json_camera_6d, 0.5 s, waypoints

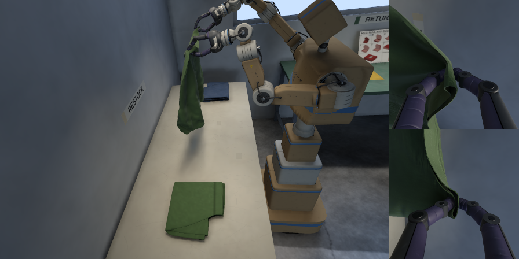R 16 -560 1164, -84 51 17, -53 -69 -50, 0, tips 0 -6 147, 0 9 147. L -18 -353 918, -91 12 40, -38 -64 -67, 0, tips 0 4 147, 0 -12 147. Base. Camera 1790, -11 -77 -63
{"right": {"position": [0.016, -0.560, 1.164], "rotation": [0.135, 0.509, -0.850, -0.526, -0.690, -0.497], "gripper": 0.000, "thumb": [0.000, -0.006, 0.147], "index": [0.000, 0.009, 0.147]}, "left": {"position": [-0.018, -0.353, 0.918], "rotation": [-0.180, 0.760, -0.624, -0.379, -0.639, -0.670], "gripper": 0.000, "thumb": [0.000, 0.004, 0.147], "index": [0.000, -0.012, 0.147]}, "base": [0.000, 0.000, 0.000]}

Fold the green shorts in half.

{"right": {"position": [0.050, -0.510, 1.206], "rotation": [0.135, 0.507, -0.851, -0.521, -0.694, -0.496], "gripper": 0.000, "thumb": [0.000, 0.027, 0.124], "index": [0.000, -0.037, 0.113]}, "left": {"position": [0.015, -0.301, 0.960], "rotation": [-0.180, 0.759, -0.626, -0.378, -0.641, -0.668], "gripper": 0.000, "thumb": [0.000, -0.029, 0.123], "index": [0.000, 0.034, 0.114]}, "base": [0.000, 0.000, 0.000]}
